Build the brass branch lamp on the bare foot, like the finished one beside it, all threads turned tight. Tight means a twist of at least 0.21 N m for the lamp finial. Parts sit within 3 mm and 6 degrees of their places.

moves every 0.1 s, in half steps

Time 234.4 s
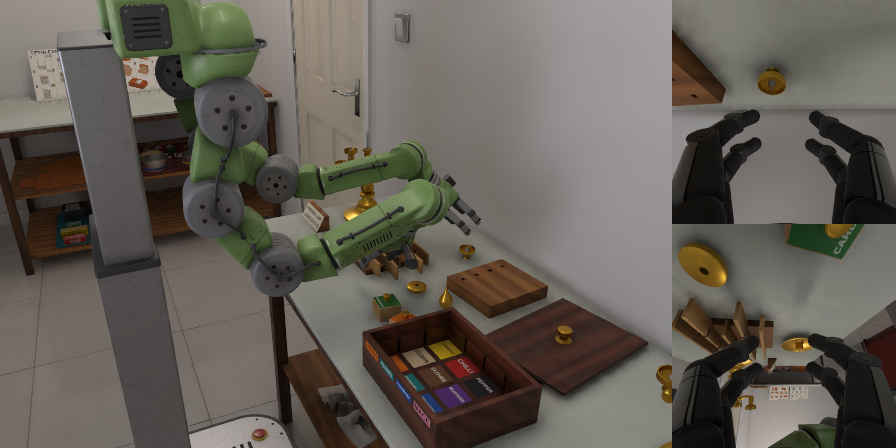C525 R511657537467574559413500451054t518465646i518535647m482534646r482465647e459631482 L572659580563574524466499594054t518535647i518465647m482465647r482534647e456621568

R496506491 L524536482
R496500498 L511522492
L503510498
L500502500
hold
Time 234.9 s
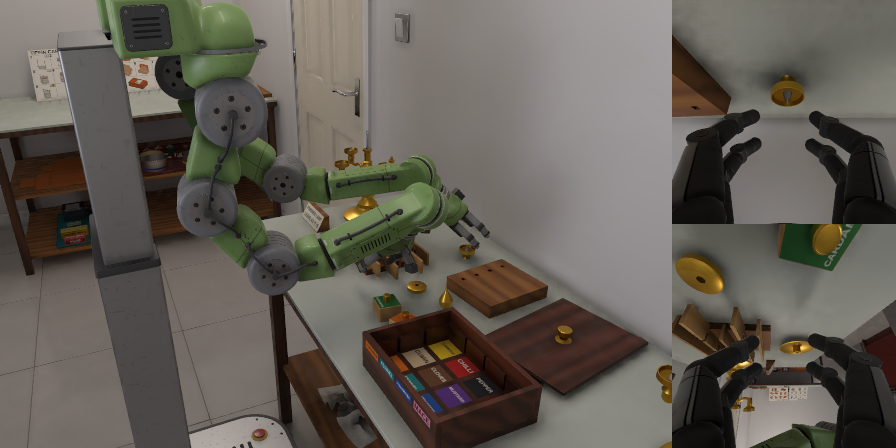C525 R511658535467574558413500450054t518465646i518535647m482534646r482465647e459631482 L576665577563574523466499594054t518535647i518465647m482465647r482534647e459620567

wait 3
L497498502
R497500502 L498498504
L498498504
R498498501
hold
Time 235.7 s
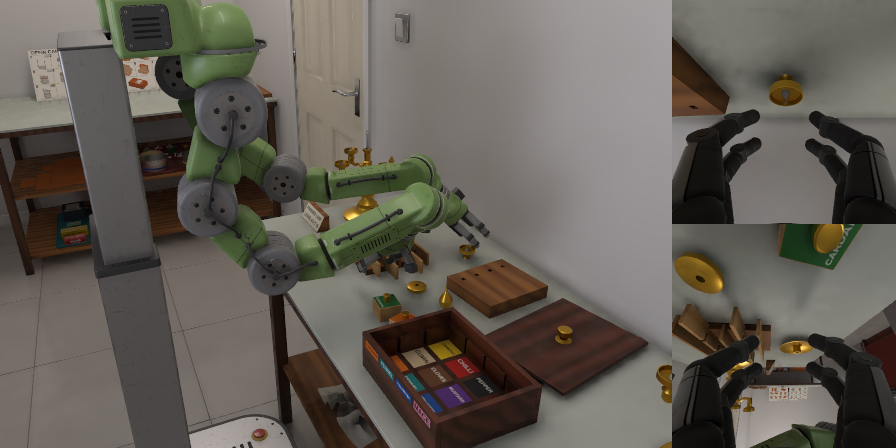C525 R511658536467574558413500450054t518465646i518535647m482534646r482465647e459631482 L576665578563574523466500594054t518535647i518465647m482465647r482534647e459620567

hold
L496520501
L496540501
L496540501
L498526501
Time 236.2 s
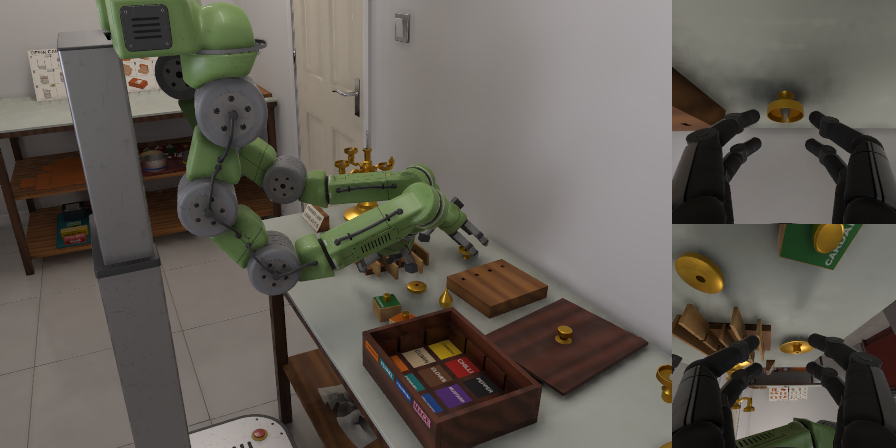C525 R511658536467574558413500450054t518465646i518535647m482534646r482465647e459631482 L576672578563574523466500594054t518535647i518465647m482465647r482534647e459621567

L496514501
hold
hold
hold
Rt500502500i500497500m500498500r500503500 L498498501t500497500i500503500m500503500r500497500
Rt500505500i500495500m500495500r500505500 Lt500491500i500508500m500508500r500491500
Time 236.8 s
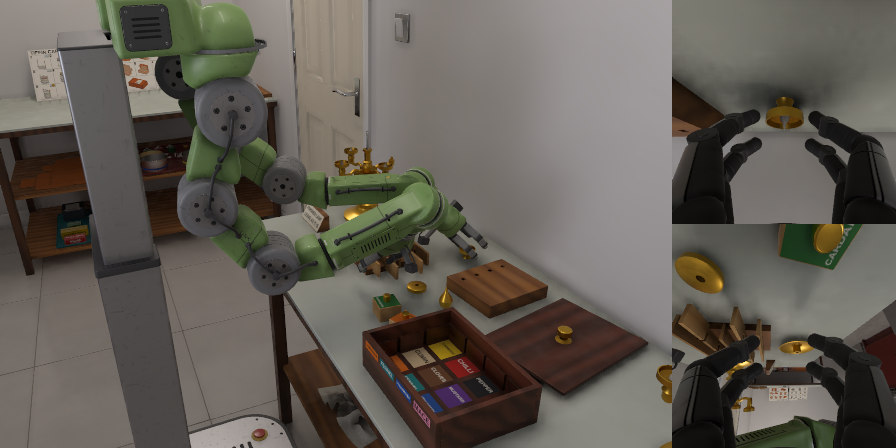C525 R511658536467574558413500450051t518466646i518534647m482534646r482466647e459631482 L576673578563574523466500594051t518534647i518466647m482466647r482533647e459621567

Ri500495500r500505500 Lt500488500i500512500m500512500r500488500
Rt500505500i500495500m500495500r500505500 Lt500487500i500512500m500512500r500488500
Rt500505500i500495500m500495500r500505500 Lt500499499i500502499m500502499r500498499
Rt500501500i500499500m500499500r500501500 Lt500494497i500510496m500506497r500493497
Rt500504499i500492498m500493498r500507498 Lt500489495i500519493m500513495r500486494
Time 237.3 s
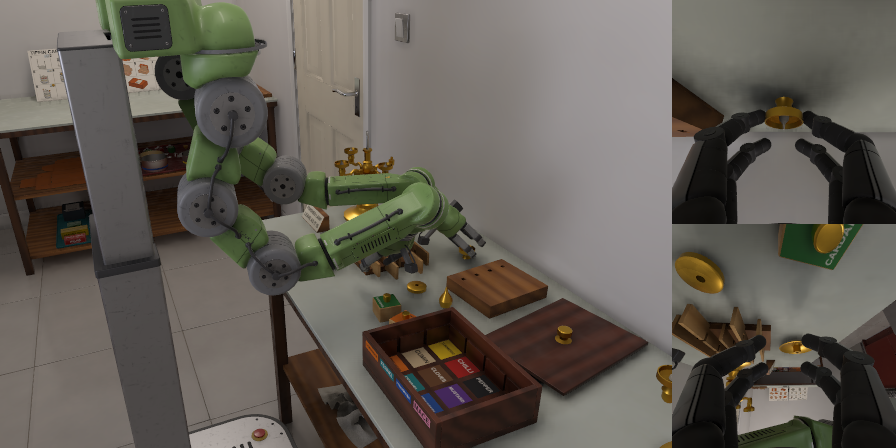C525 R511658536467574558413500450039t518473646i518528647m482528646r482473647e459631482 L576673578563574523466500594037t518526646i518473646m482479645r482520645e459621567

Rt500502500i500498500m500498500r500502500 Lt500485495i500521493m500516494r500483493
Rt500504499i500494499m500495499r500506499 Lt500483495i500522493m500514495r500486495
Rt500509498i500487497m500488497r500513497 Lt500483495i500523493m500508498r500493498
R494498505t500499501i500502501m500501501r500499501 L497494500m500503500
R476496528 L497480500
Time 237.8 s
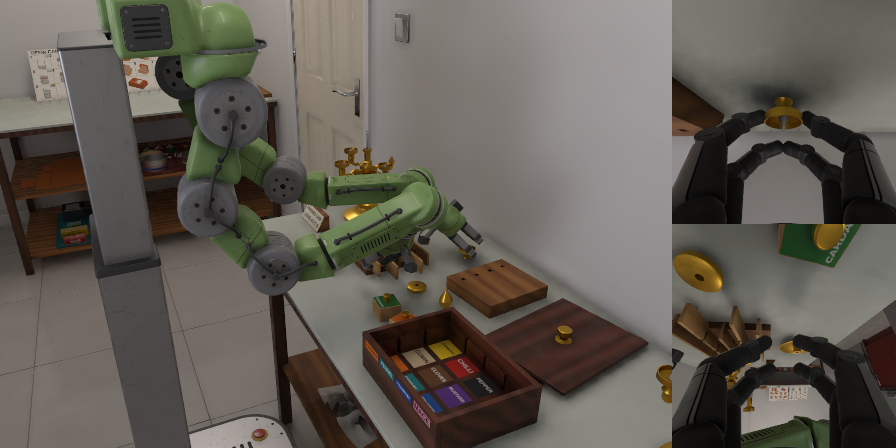C525 R510658537467574558413500450026t518478646i518520646m482520645r482480646e458631482 L576672578563574523466499594035t518525646i518473646m482493641r482506640e459621567

R453494554i500508502r500492502 L497462502499502498500
R431494575 L490436520500508500500
R419496589 L484414539500516500500
R415502594 L475406558500524500500
R418508592 L470410571500528500500
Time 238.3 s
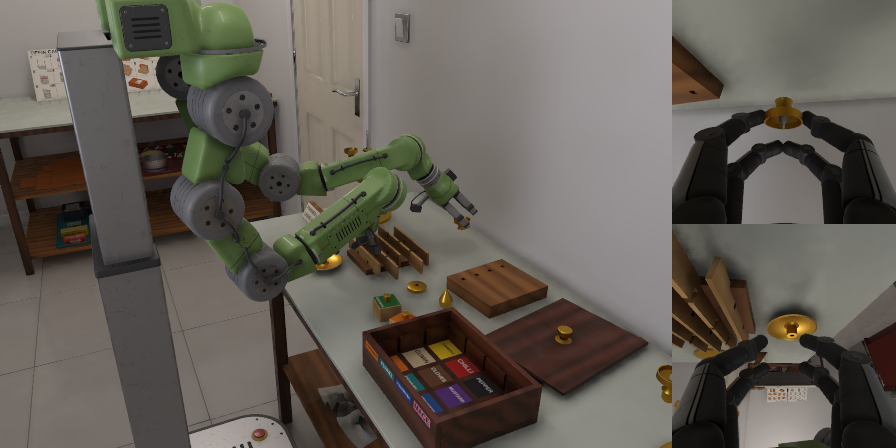C525 R491658559467575558413500450035t518475647i518525647m482525647r482475647e451634482 L572653587566574514479500598035t518525646i518473646m482492641r482506641e456621572

R428516582 L468414578500530500500
R441522568 L468416582500532500500
R456526549 L466420586500534500500
R471526531 L465422587500536500500
R485518516 L463430591501538502500
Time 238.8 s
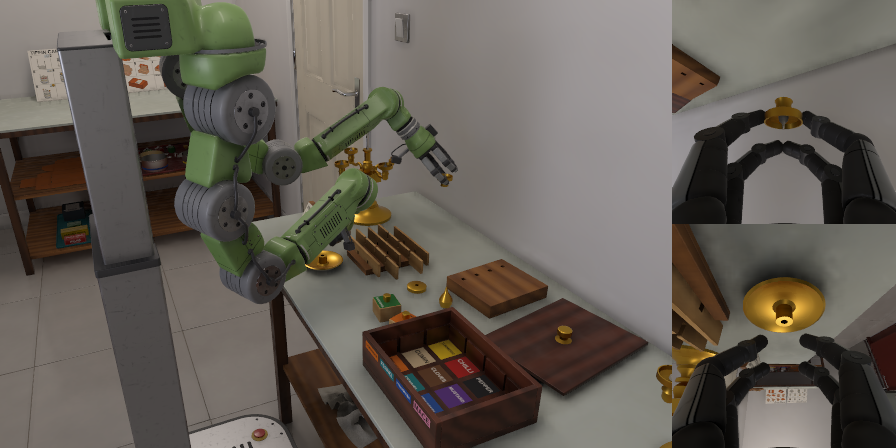C525 R479664573466574558413500450035t518475647i518525647m482525647r482474647e449636482 L564632608567574493510500599035t518525646i518473646m482492641r482506641e455616586

R492508506 L462438597501538502500
R496504501e500498500 L460448601500536500500e517458581
L458458605500536500500
L454470607500534500500
L453482606500534500500
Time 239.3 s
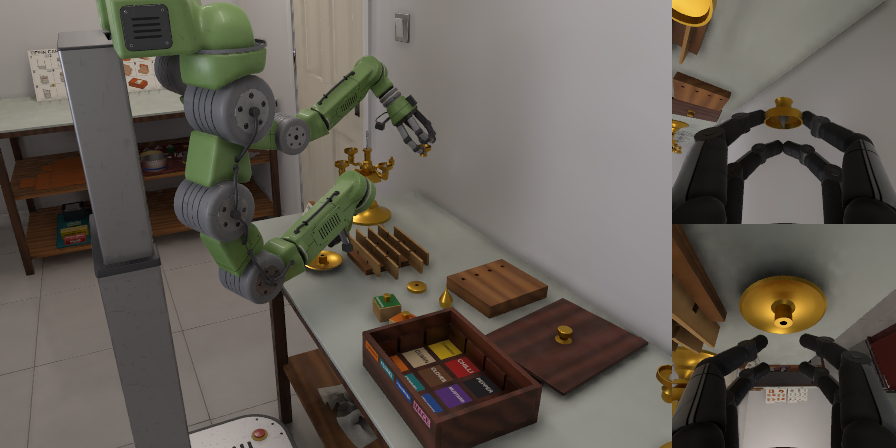C525 R479665574467574558413500450035t518475647i518525647m482525647r482474647e449636482 L553621636561574472542500591035t518525646i518473646m482492641r482506641e458604607

L447494600500532500500
L440500591501528502500
L437510570501522502500
L442514550503518500500
L451516528502514499500
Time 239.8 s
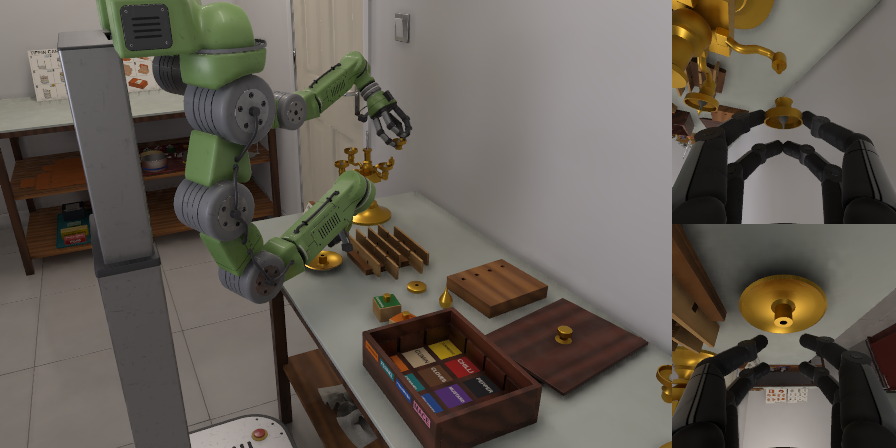C525 R479665574467574558413500450035t518475647i518525647m482525647r482474647e449636482 L538624656553574459562499578035t518525646i518473646m482492641r482506641e456593624

L465512513500508500500
L478508504501504502500
L490502500501502502500
hold
L498498497
hold
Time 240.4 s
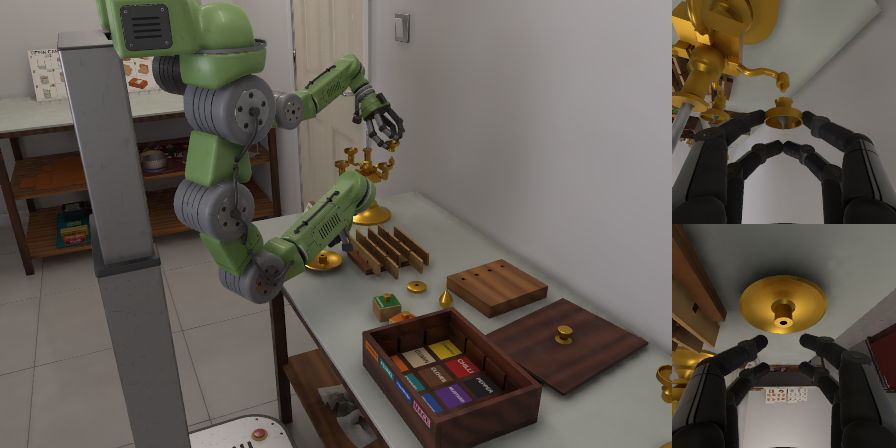C525 R479665574467574558413500450035t518475647i518525647m482525647r482474647e449636482 L534626658551574457564500577035t518525646i518473646m482492641r482506641e454593626

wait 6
R499498496 L498496494
hold
hold
R500500497 L499498496
hold
hold
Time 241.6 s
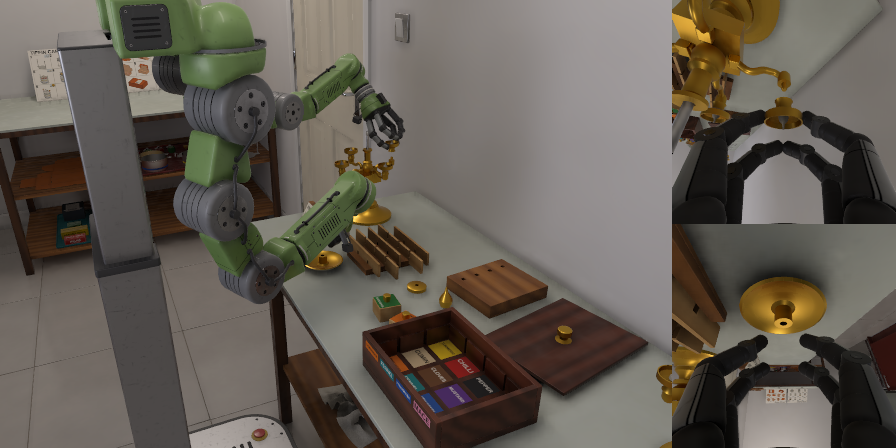C525 R479665574467574558413500450035t518475647i518525647m482525647r482474647e449636482 L534625657551574457564500577035t518525646i518473646m482492641r482506641e453594625

R499502498
R499508498 L498500497
R498510497
R498510497 L499500496
R498510497 L499500496
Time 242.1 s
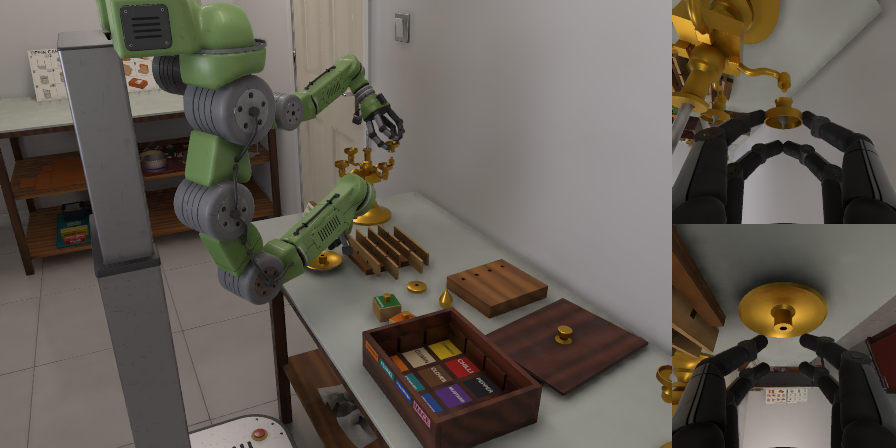C525 R479667574467574558413500450035t518475647i518525647m482525647r482474647e448636481 L534626657551574457564500577035t518525646i518473646m482492641r482506641e453594625

R500510497 L499502496
R500510497
R499512498 L499500496
R499512498 L499502496
R498510497 L498504497
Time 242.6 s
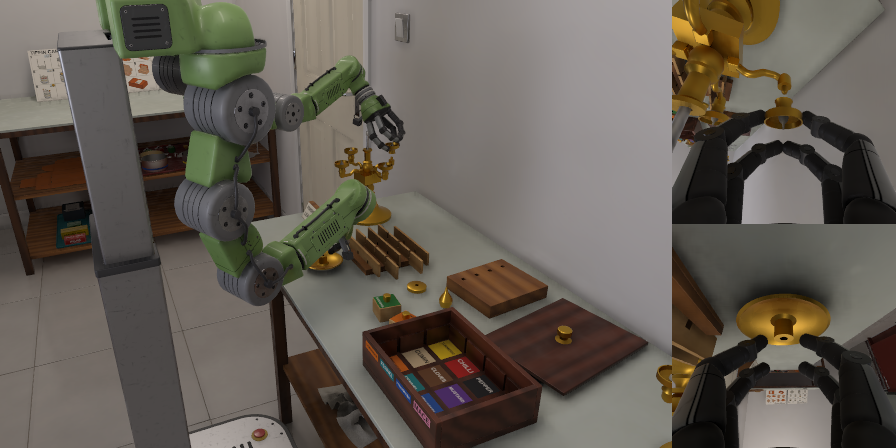C525 R479670574467574558413500450035t518475647i518525647m482525647r482474647e448637481 L534627657551574457564500577035t518525646i518473646m482492641r482506641e453594625

R498510497 L498504497
R499508498 L498504497
L498506497
R500500497 L499508498
L499510498
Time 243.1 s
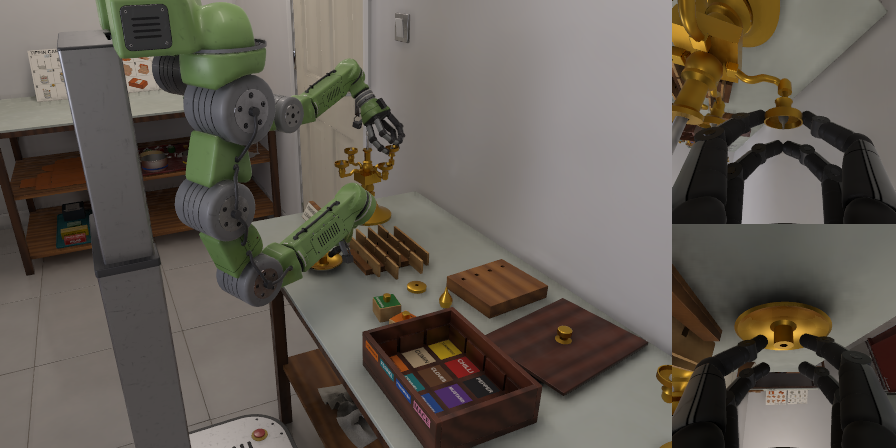C525 R479672574467574558413500450035t518475647i518525647m482525647r482474647e448637481 L534629657551574457564500577035t518525646i518473646m482492641r482506641e453595625

L498508497
L499508496
L499508496
L498508497
L498508497
